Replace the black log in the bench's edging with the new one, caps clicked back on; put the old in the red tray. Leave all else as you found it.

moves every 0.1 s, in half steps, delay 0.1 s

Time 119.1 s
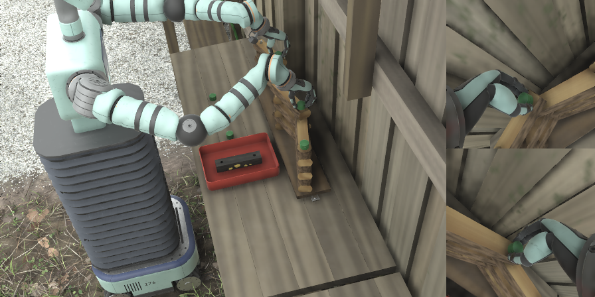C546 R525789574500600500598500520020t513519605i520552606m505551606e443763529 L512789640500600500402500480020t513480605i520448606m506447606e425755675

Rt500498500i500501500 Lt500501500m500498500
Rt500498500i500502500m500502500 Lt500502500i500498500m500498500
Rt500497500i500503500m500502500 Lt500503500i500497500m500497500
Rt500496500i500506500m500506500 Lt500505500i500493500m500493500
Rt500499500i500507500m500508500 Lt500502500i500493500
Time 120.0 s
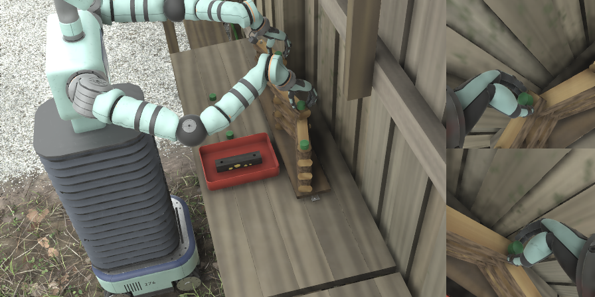C546 R525789574500600500598500520031t513517605i520561606m506561606e443763529 L512789640500600500402500480031t512483605i521439606m506439605e425755675

Rt500501500
R494490501 L494490501t500499500
R492484500 L492484502
R489474498 L490474502
R487468499 L486468501
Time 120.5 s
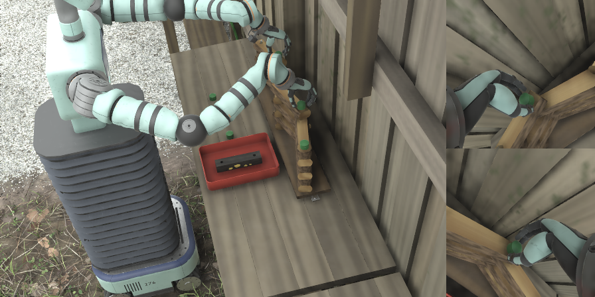C546 R524786574500600500598500520030t513518605i520561606m506561606e443762528 L511786640500600500402500481030t513482605i521439606m506439605e425754675

R475474497 L475476497
R466486495 L466488495
R475500497 L473500498
R488510501 L488510501
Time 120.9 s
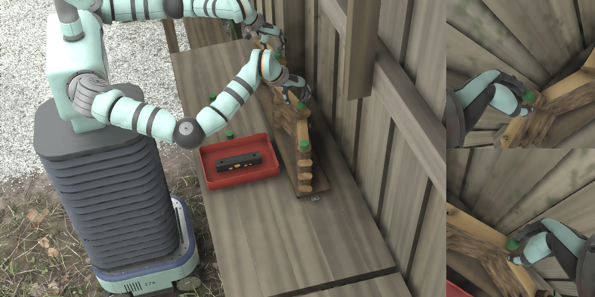C546 R519783573500600500598500520030t513518605i520561606m506561606e441762524 L506783639500600500402501480030t513482605i521439606m506439605e425755679

R496520501 L496520501
R498528502m500499500 L498526502
R500530502i500499500 L498528502i499501500
Ri500498500m500498500 L503528503499500504500
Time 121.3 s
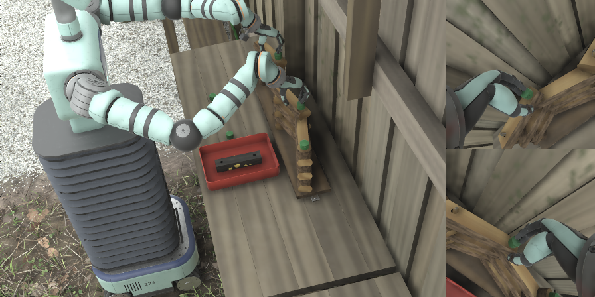C546 R518784573503600500598497520032t513518605i520562605m506562605e441763523 L505784639503600500402503481032t513482605i521437605m506438605e424756680

R504528501m500498500 Li499503500m499502501
Ri500498500m500498501
Ri500498500 L503524503
R502522500t500497500i500501501m500502501 L503522503t500503499i499499500m500498501
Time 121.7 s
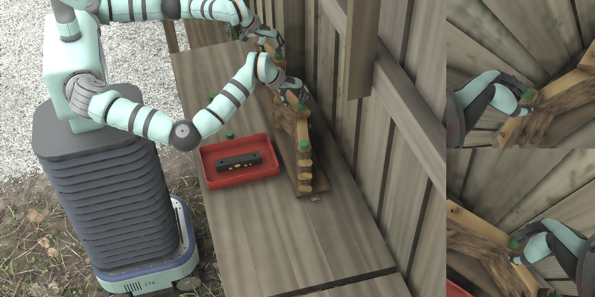C546 R519784573503600501598497520030t513518605i520561605m506560604e441763523 L506784639503600500402503481030t513482605i520439605m505439605e424757680

R502508500t500491500i500508501m499510501 L503508503t500509499i499493500m500491501
R500490500i500510501m499511501 L501490504t500509500i499491500m500488501
R495472505i501511500m500511501 L495470505i499490500m500487501
R482456512i501506500m500505500 L481456506i500495500m500493500e500476516
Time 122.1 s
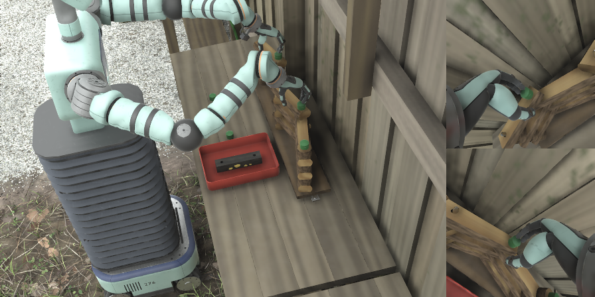C546 R519782573500600500598500520048t513510605i520570606m505571606e441762524 L506782639500600500402500481048t512490604i519431605m505429606e425755680

R449464522i500500499m501500500 L446466514i501499500m500501500
R420484534i500498500m500498500 L415488523i501501500
R408504545 L404508528m500503500
R408520547e490522490 L404526528
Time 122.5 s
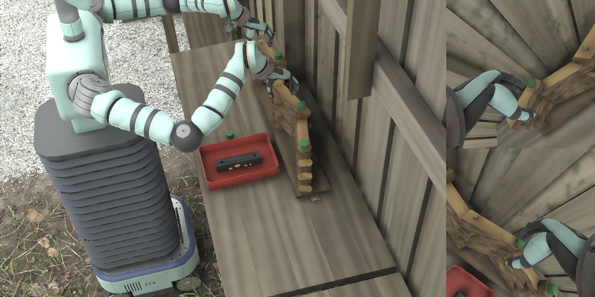C546 R505779580501600500598499520049t513509605i520570605m505571606e439761519 L491779643501600500402501481049t512491605i520430605m505430606e421758694

R412538546m500499500 L409544524
R417552541 L415556521
R422564536 L420564516
R425570533 L423572511
